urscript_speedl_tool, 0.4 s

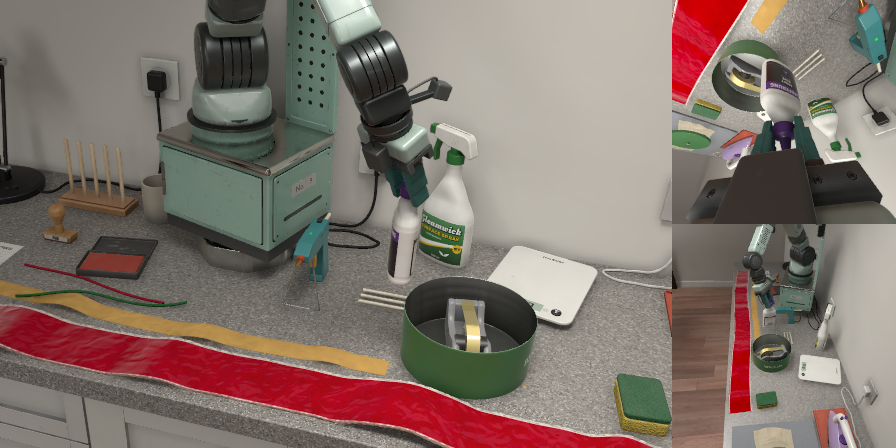R 129 490 1009, 32 91 28, -64 -1 76, 29. Camera 774, 2 48 88, 100 -4 0

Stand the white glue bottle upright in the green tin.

speedl(in_tool([-0.018, -0.087, 0.082, 0.05, 0.01, 0.07]), a=5)
rq_move(192)
